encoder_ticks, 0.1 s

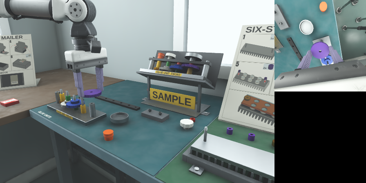R joints -63 101 89 133 82 83 35, 589 -27 97, 0 -1 -100, -96 26 0, 57. Torso joints 632. Base. Camera 165 -443 269, 82 49 -30, 50 -87 -4
1333,3195,3063,3563,2976,2990,2451,57,632,0,0,2048

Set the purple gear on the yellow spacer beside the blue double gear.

1269,3194,3057,3561,2972,2999,2516,47,631,0,0,2048
